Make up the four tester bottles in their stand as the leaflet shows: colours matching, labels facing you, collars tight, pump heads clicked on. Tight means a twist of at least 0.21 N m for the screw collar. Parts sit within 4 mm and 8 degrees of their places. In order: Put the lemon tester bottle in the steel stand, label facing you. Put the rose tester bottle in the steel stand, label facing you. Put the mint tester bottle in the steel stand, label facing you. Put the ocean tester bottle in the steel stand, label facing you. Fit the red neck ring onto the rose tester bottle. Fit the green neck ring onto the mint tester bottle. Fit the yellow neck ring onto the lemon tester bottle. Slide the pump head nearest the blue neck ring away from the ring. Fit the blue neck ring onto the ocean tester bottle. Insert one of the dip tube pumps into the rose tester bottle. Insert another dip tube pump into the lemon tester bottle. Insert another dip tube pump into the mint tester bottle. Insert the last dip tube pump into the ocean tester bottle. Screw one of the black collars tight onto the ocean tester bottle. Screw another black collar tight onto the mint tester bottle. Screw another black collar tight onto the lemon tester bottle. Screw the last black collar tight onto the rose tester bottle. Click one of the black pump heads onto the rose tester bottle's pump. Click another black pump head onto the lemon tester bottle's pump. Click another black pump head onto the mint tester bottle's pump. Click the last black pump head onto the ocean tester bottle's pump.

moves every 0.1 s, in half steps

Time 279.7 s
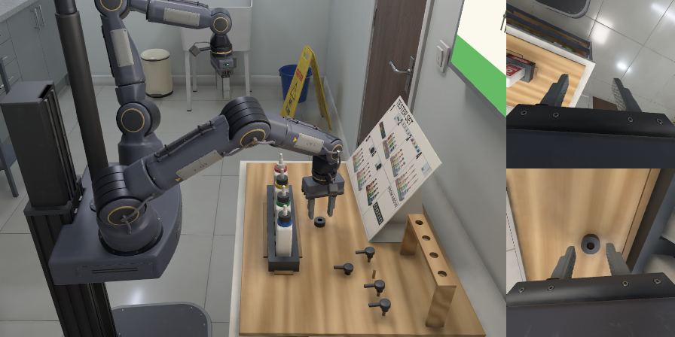C533 R545718528500600500403500478047e492620486 L471657612500600500468500595067e395583604

R499516496
R499526496
R498530498500500500472
R498522498
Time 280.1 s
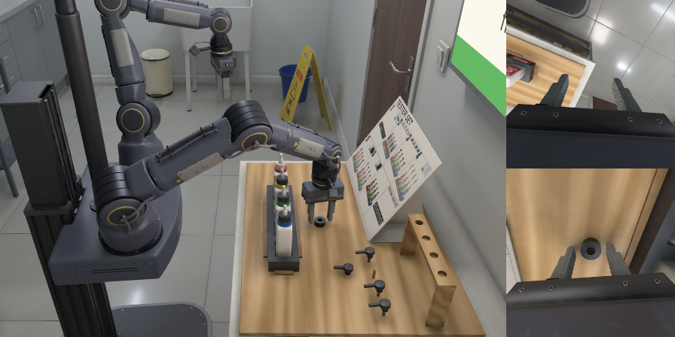C533 R546723528500600500403500478047e493623487 L471657612500600500468500595067e395583604

R500510498
hold
hold
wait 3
R498486498500496500500
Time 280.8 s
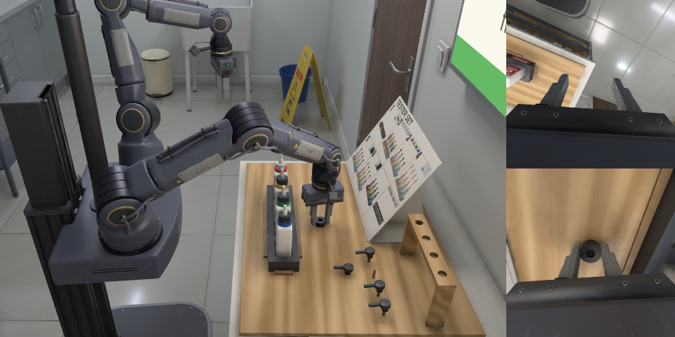C533 R546724528500600500403500478032e494623487 L471657612500600500468500595067e395583604

R498468498500488500500
R494440501502468500500
R489420506500448500500
R483406514500434500500
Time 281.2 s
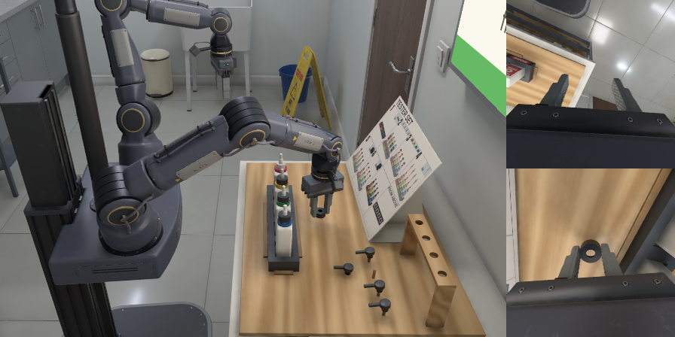C533 R545713528500600500410500457032e491618484 L471657612500600500468500595067e395583604

R474404522500430500500
R465406528500428500500
R459412536500428500500
R452422541500430502500
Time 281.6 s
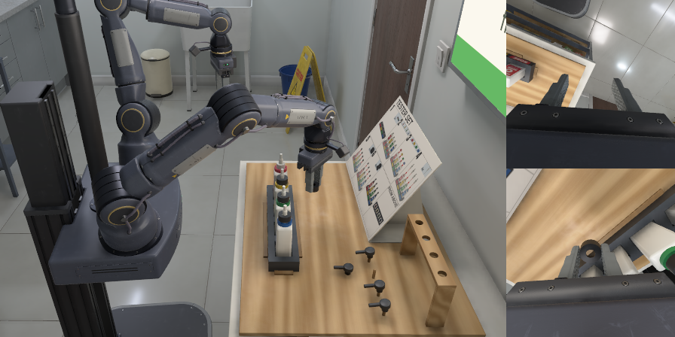C533 R538694534501600500443500418032e486610481 L471657612500600500468500595067e395583604

R447426546500428502500
R441432550500430500500
R440436554500430500500
R437448557500430500500
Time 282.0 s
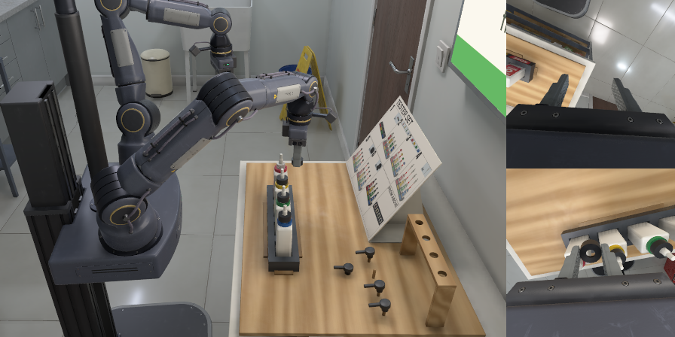C533 R526679545500600500492500400032e481604483 L471657612500600500468500595067e395583604

R436462555500434500500
R453488539500450500500
R475512518500470500500
R493516504500486502500
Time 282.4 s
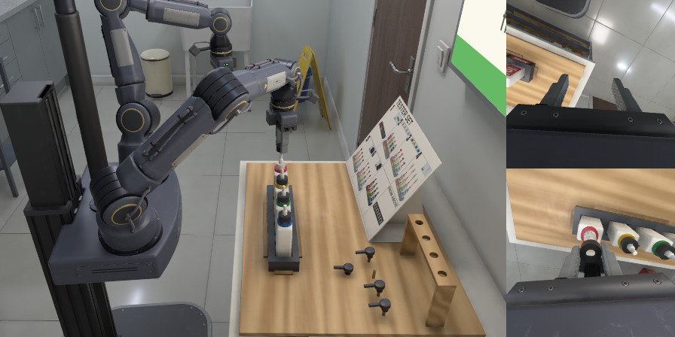C533 R517676554500600500529500404032e480603486 L471657612500600500468500595067e395583604

R498506498
hold
hold
R500504498
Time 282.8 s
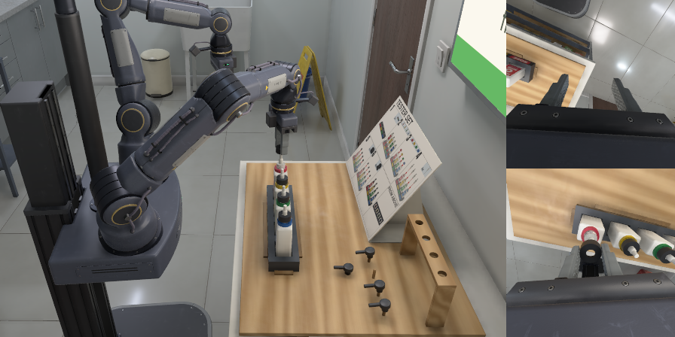C533 R517677554500600500531500405032e480604486 L471657612500600500468500595067e395583604

R500510498502500498500
R500520498
R498528498
R498534498
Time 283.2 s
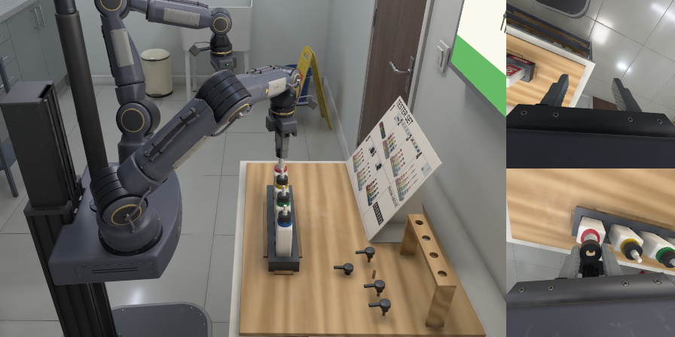C533 R517681554501600501531500405032e481605486 L471657612500600500468500595067e395583604

R497534497
R500524498
R500514498
R498510498
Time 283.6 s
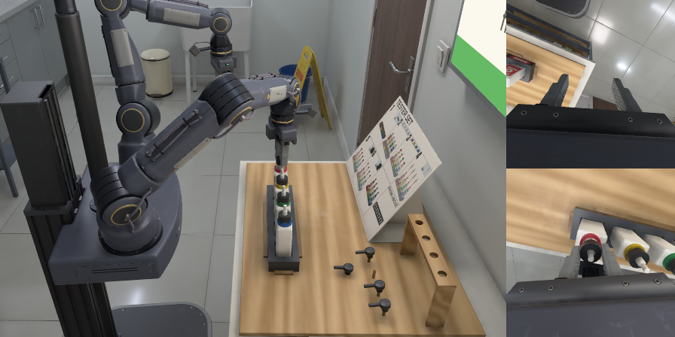C533 R517687554501600500531500405032e482606486 L471657612500600500468500595067e395583604

R498510498
hold
R498506498
hold
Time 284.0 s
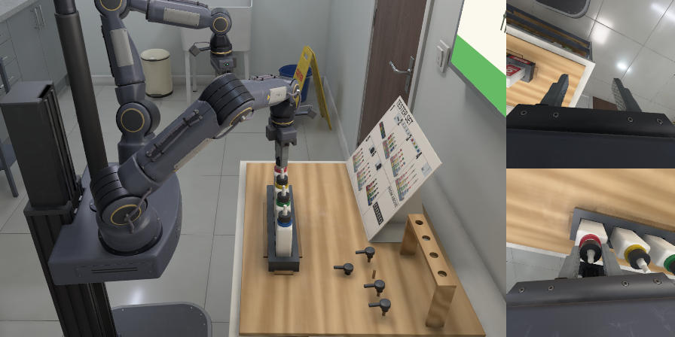C533 R517688554501600500531500405032e483607486 L471657612500600500468500595067e395583604

hold
R497502497500528500500
R498500498500558500500
R498500498500588500500
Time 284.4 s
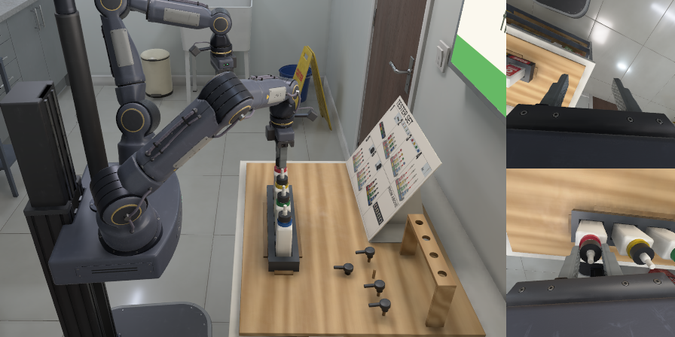C533 R517688554501600500512500401032e482606487 L471657612500600500468500595067e395583604

R498500498500610500500
R498500498500620500500
R498500498500622502500
R498500500500622502500
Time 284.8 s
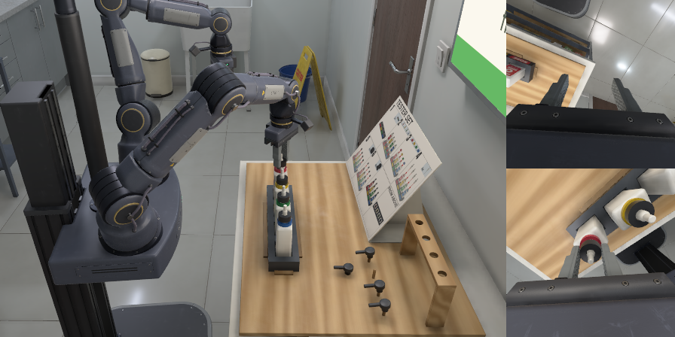C533 R517688554501600500434500425032e477602491 L471657612500600500468500595067e395583604

R498500500500620500500
R498500498500622500500
R500500498500620500500
R500500498500620500500
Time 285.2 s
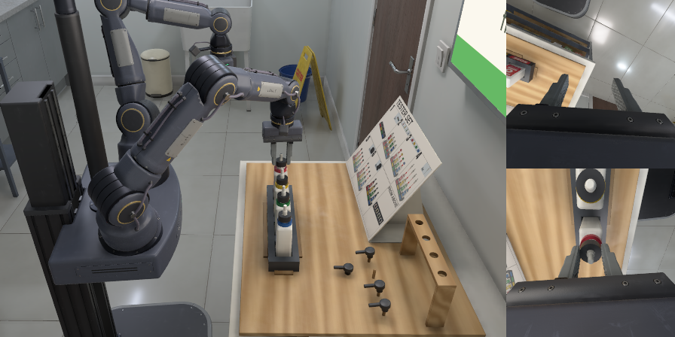C533 R517688554500600500400500503032e473600496 L471657612500600500468500595067e395583604

R500500498500620500500
R498500498500622500500
R498500498500622500500
R498500498500620500500
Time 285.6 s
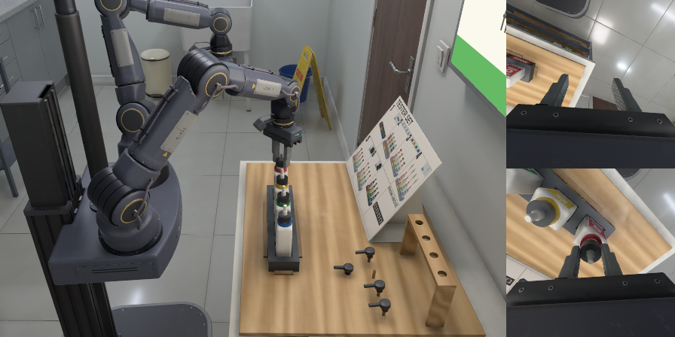C533 R517688554500600499438500579032e468598502 L471657612500600500468500595067e395583604

R500500498502622500500
R500500498502618500500
R500500498500622500500
R498500498500620500500
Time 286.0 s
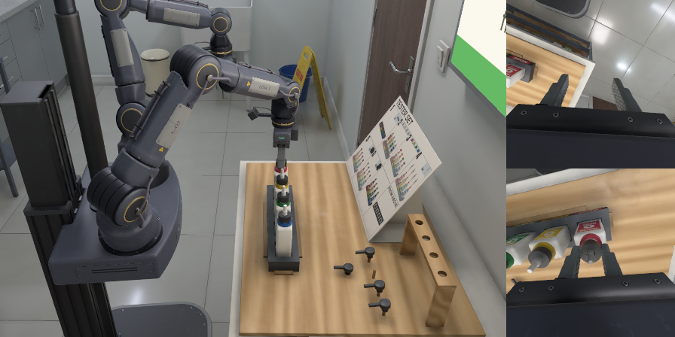C533 R517689554499600500521500598032e463597507 L471657612500600500468500595067e395583604

R498500498502622498500
R500500498502620498500
R500500498502624500500
R500500498500622500500
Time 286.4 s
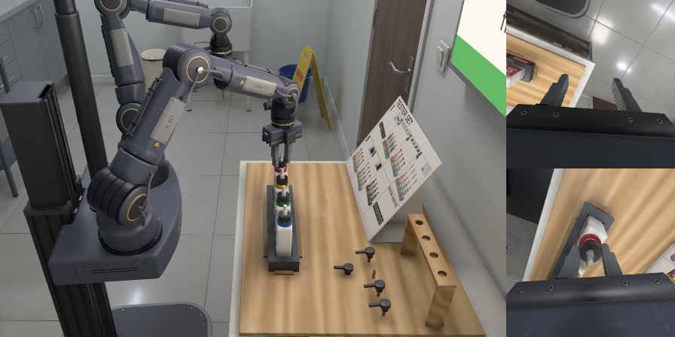C533 R517689554499600500590500544032e458597514 L471657612500600500468500595067e395583604

R500500498500616498500e472508539
R498500498500596498500
R497500497500572498500
R499500496500536500500
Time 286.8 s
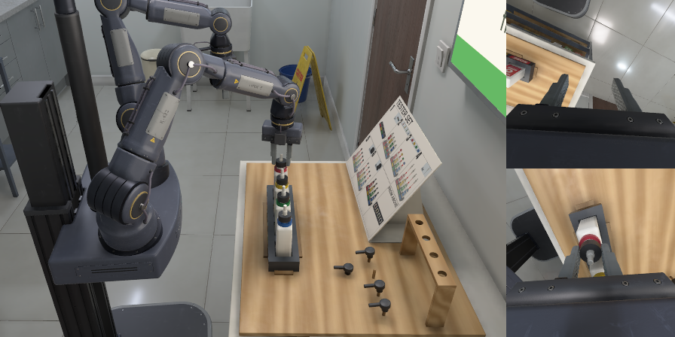C533 R517689554500600500597500476032e453599520 L471657612500600500468500595067e395583604

R500500498500512500500
hold
hold
R499500496500500498510
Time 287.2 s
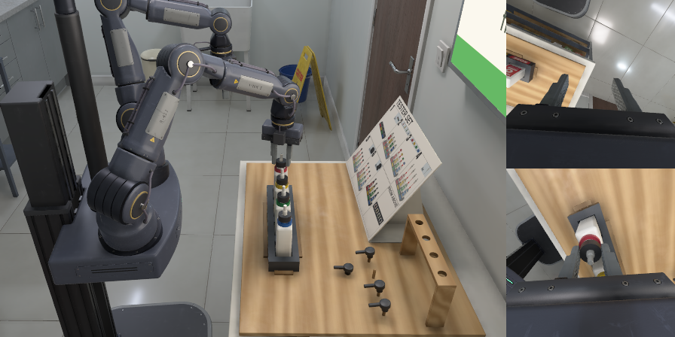C533 R517689554500600500596500470032e453599520 L471657612500600500468500595067e395583604

hold
hold
R500500498
R498498498500496500500
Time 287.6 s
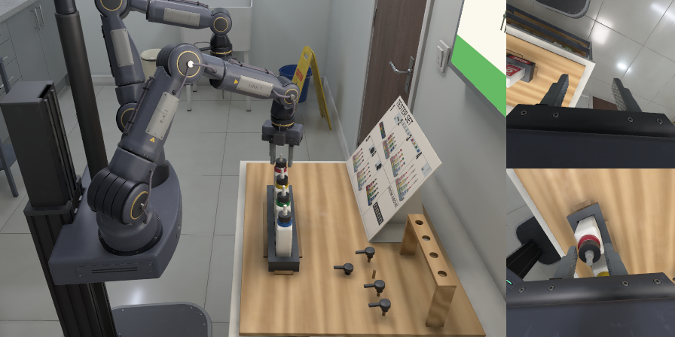C533 R517689554500600500596500470042e453599520 L471657612500600500468500595067e395583604

R496498499500474500500
R498498498500448500500
R498498498500418500500
R500498498500398500500
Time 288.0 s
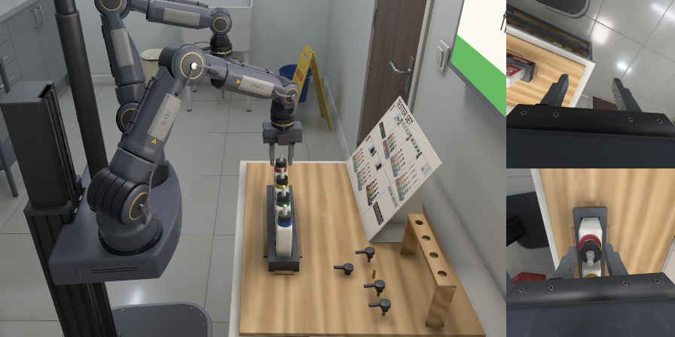C533 R517689554500600500599500515042e455598517 L471657612500600500468500595067e395583604

R500498498500390500500
R498498498500388500500
R498498498500386500500
R498498498500384500500
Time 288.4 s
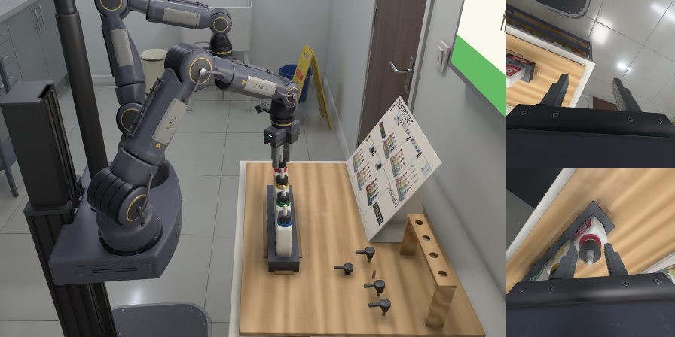C533 R517689554500600500557500582042e460597511 L471657612500600500468500595067e395583604

R500500498500386500500
R500498498500386500500
R497498497500386500500
R497498497500386500500
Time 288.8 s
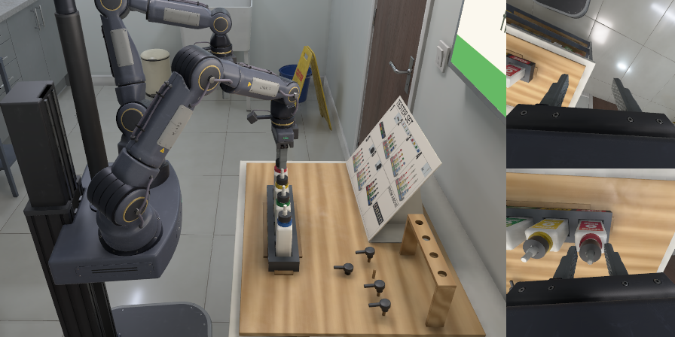C533 R517689554501600500477500597042e465597505 L471657612500600500468500595067e395583604

R498500498500386500500
R498498498500388502500
R498498498500386500500
R500498498500386500500
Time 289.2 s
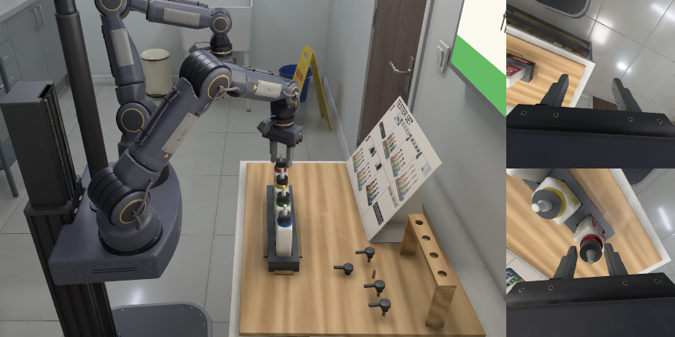C533 R517689554500600500413500549042e470598499 L471657612500600500468500595067e395583604

R498500498500386500500
R497500497500386500500
R497500497500386500500
R500498498500386500500
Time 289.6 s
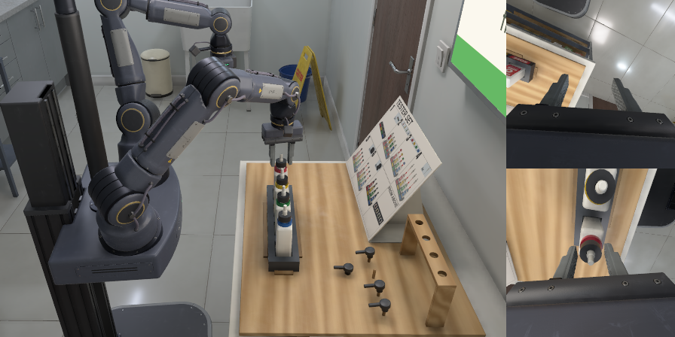C533 R517689554500600500405500469042e475601494 L471657612500600500468500595067e395583604

R500498498500386500500
R498498498500386500500
R498500498500388500500
R498500498500388500500
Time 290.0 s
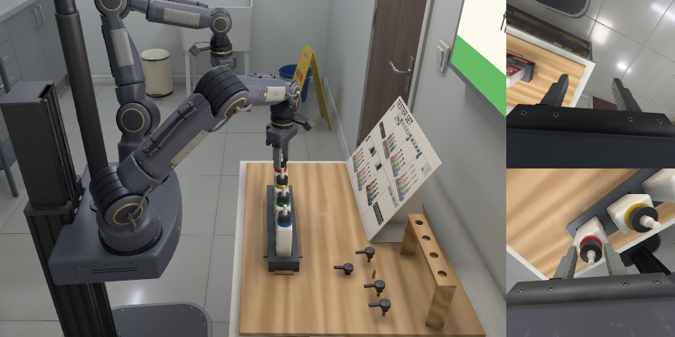C533 R517689554500600500459500409042e479604490 L471657612500600500468500595067e395583604

R498498498500388500500
R498498498500390500500
R497498497500410500500
R499500496500436500500
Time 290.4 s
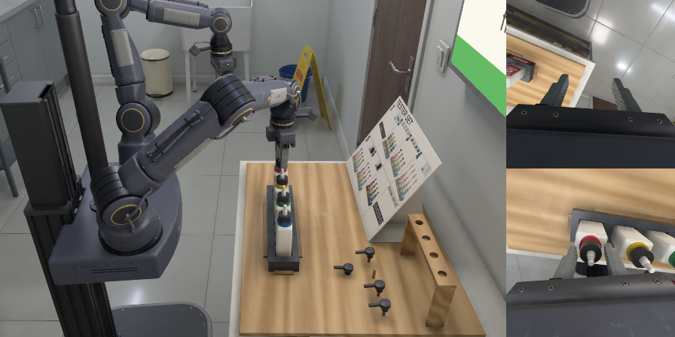C533 R517689554500600500529500404042e483607487 L471657612500600500468500595067e395583604

R498498498500464500500
hold
R498498498
hold
R500498498502500500477
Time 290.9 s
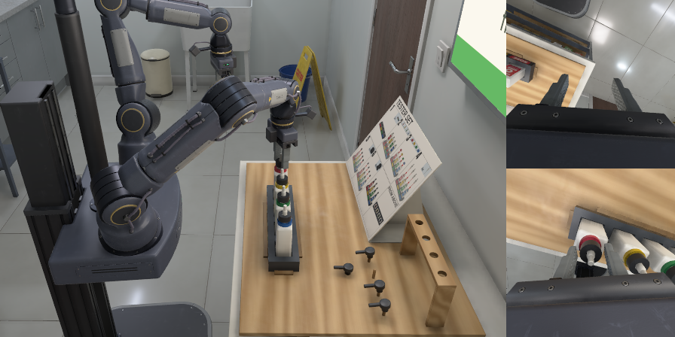C533 R517689554500600500538499408042e484608486 L471657612500600500468500595067e395583604

hold
hold
hold
hold
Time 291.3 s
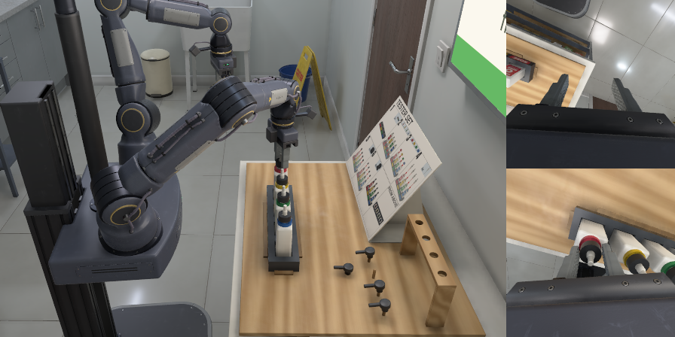C533 R517689554500600500539500408032e484608486 L471657612500600500468500595067e395583604

hold
R498500498500504500500
R498500498500528500500
R498500498500556500500
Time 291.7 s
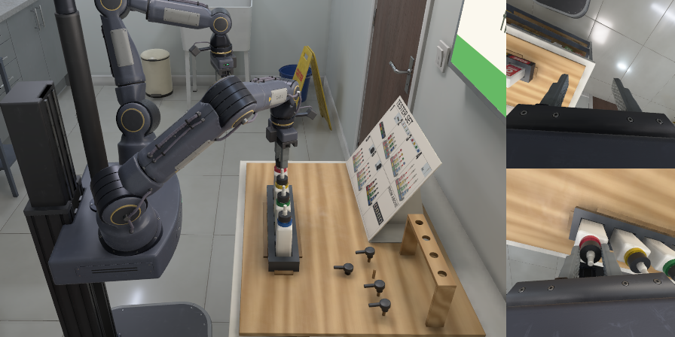C533 R517689554500600500531500405032e483608486 L471657612500600500468500595067e395583604

R497500497500586500500
R498500498500608500500
R498500498500618500500
R498500498500620500500
